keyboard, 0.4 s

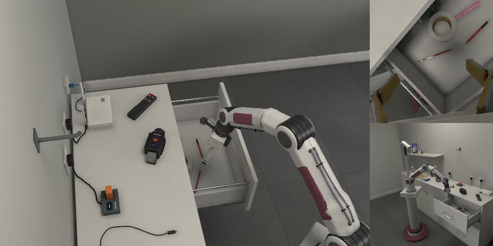R 148 1528 1102, -27 96 0, 37 10 92, 144. Camera 1754, 3 76 64, 100 -4 0

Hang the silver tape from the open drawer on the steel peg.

> a42 f65 w50 i5 q7 j6
